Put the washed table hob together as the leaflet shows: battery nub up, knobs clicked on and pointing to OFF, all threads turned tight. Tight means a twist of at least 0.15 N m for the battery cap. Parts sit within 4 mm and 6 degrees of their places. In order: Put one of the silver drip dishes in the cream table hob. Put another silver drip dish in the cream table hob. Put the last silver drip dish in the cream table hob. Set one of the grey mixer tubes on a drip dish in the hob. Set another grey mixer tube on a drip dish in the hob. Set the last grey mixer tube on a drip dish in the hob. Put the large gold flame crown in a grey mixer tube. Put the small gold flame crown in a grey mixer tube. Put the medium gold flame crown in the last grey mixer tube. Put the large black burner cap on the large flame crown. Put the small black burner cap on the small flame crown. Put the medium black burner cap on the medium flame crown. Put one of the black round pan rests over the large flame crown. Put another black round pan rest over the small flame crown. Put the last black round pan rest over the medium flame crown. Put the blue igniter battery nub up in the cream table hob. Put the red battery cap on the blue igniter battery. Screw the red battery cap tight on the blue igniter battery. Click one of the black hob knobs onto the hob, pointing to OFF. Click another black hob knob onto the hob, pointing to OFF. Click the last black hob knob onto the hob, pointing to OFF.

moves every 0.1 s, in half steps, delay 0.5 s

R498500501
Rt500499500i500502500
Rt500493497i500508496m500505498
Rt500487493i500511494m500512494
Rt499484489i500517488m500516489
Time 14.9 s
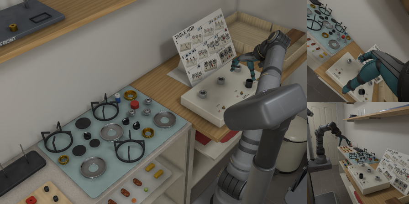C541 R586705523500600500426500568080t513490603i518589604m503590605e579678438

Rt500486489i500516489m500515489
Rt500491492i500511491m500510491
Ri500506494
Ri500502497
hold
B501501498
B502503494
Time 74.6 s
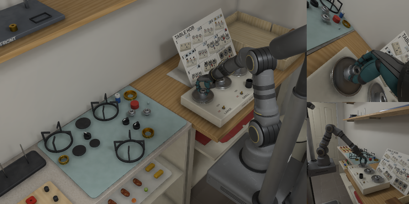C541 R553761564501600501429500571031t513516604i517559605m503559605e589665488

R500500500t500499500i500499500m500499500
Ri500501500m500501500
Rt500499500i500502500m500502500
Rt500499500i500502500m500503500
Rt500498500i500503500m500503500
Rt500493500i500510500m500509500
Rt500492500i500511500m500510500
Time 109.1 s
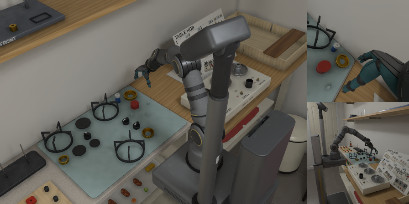C541 R480753576499600500430499571080t513491604i518588605m503588605e525671494

R465500511
hold
hold
hold
R502524504
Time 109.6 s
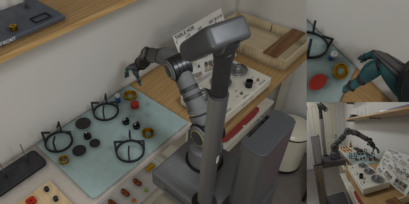C541 R465753580500600499428501569080t513491604i518588605m503588605e516678499

R502552508
R503582510
R502594508
R502594504
R501582502
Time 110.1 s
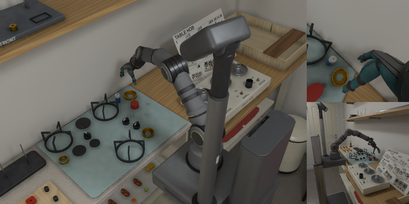C541 R462754581500600499428500569080t513491604i518588605m503588605e515680500

R501564502
R500546500
R502526499
hold
hold
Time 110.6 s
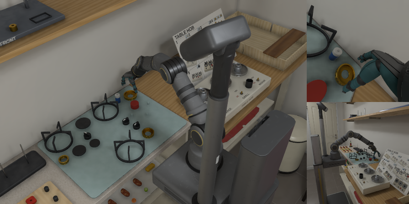C541 R463772583500600499428501569080t513491604i518588605m503588605e514687507

R500500500
hold
Rt500506501i500496501m500498500
Rt500509501i500494501m500495500
Ri500494501
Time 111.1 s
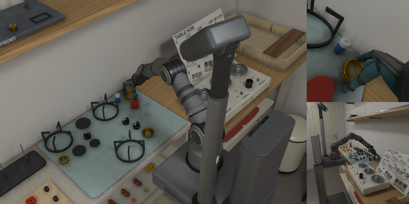C541 R463780582500600499428500569080t513491604i518588605m503588605e514690509

Rt500505500i500496500m500495500
Rt500505500i500497500m500495500
Rt500505500i500497500m500495500
Rt499500500i500501500m500495500
Rm500495500
Rt500508500i500497500m500499500
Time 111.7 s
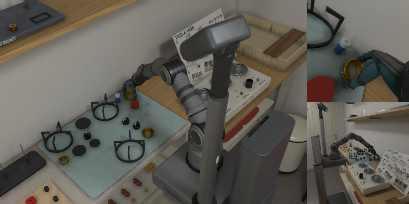C541 R463780582500600499428500569070t513499605i518581606m503584605e514690509

Rt501516500i500492501m500498500
R500496500t501521500i499489501m500496500
R500482500t501518500m500494500
R500460500i499488501m500493500
R500428500
R500402500t500517499
